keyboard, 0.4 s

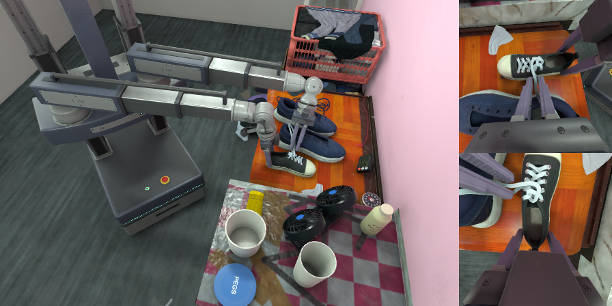R 157 881 642, 20 98 -5, -25 0 -97, 51. L 248 847 673, -21 84 -51, -96 -8 27, 12. Camera 912, -1 80 61, 100 1 0

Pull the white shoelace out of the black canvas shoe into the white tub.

R> x9 L> x12
